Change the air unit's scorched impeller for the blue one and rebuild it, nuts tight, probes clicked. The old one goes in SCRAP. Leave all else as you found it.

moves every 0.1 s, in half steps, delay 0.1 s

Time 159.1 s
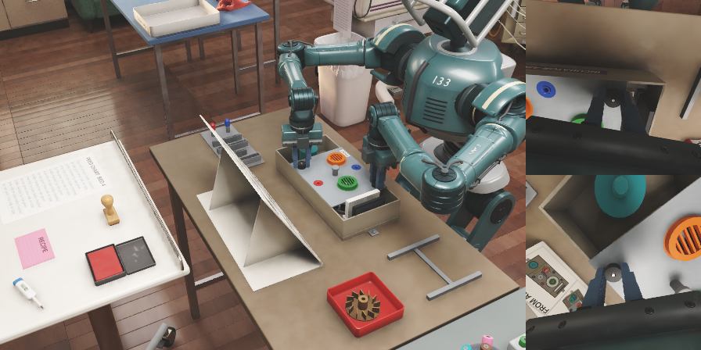C536 R516735574500600501600500491023e513682648 L565735548500600500519500402024e583683475

R500498497499624501500 L499498501500624500500
R499498499499624501500 L499498501501624499500
R499498499499624501500 L499498501501624499500
R499498499499622501500 L499498501501624499500
R499498499499622501500 L499498501501624499500e500486497
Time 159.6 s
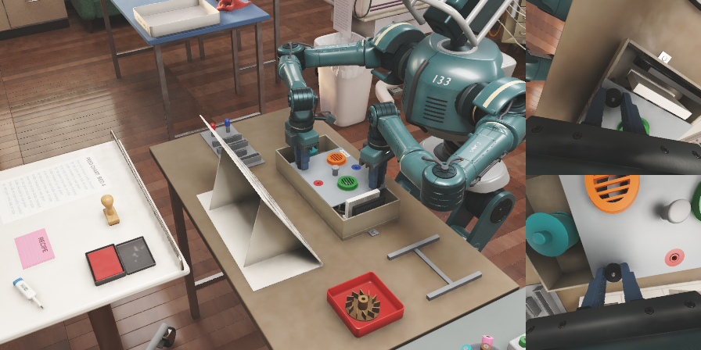C536 R516735574501600501535500406023e513684648 L565735547500600499420500440024e583682475

R499498499499624501500e500498500 L499498501501624499500
R499498499499624501500 L500498503501622499500
R500500500500484500500 L500500500500484500500
hold
hold
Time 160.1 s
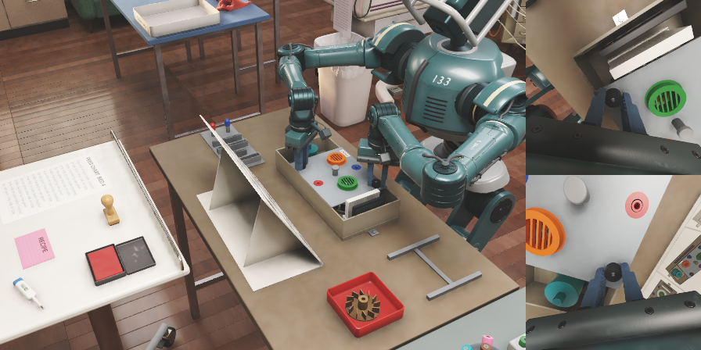C536 R516735574500600500457500410024e513685648 L565735547499600499401500516024e583680475

hold
hold
L500500500500546500500
L500500500500592500500
L500500500500610500500
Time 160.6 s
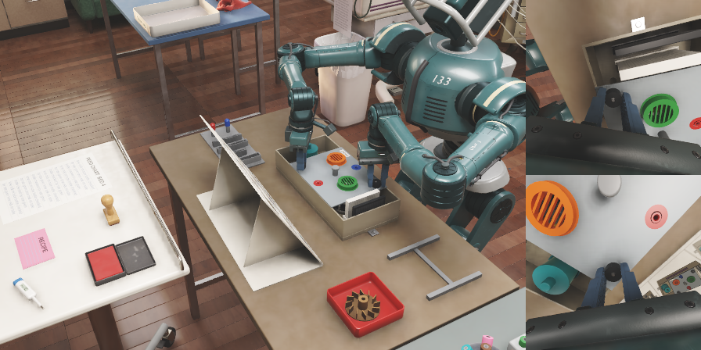C536 R516735574500600500476500403023e513685648 L565735547499600499400500509024e583680475

L500500500500612500500
L500500500500612500500
L500500500500612500500
L500500500500612500500
L500500500500606500500e500488500
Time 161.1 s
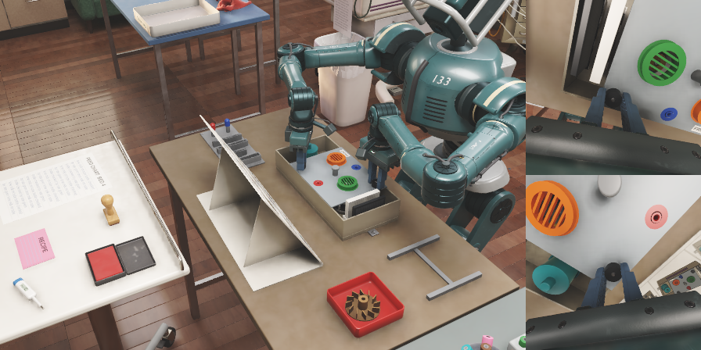C536 R516735574500600500476500403023e513685648 L565735548499600500455500589024e584679475

L500500500500568500500
R500500500500500500500 L500500500500492500500
hold
hold
hold
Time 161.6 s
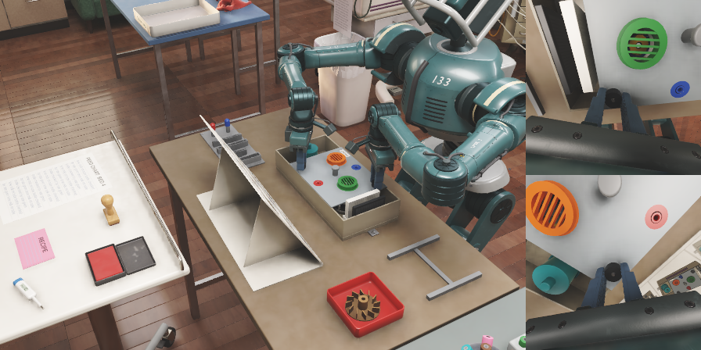C536 R516735574500600500476500403023e513685648 L565735548499600500489500599023e584678474

hold
R500500500500526500500 L500500500500524500500
R500500500500550500500 L500500500500550500500
R500500500500564500500 L500500500500562500500
R500500500500560500500 L500500500500558500500
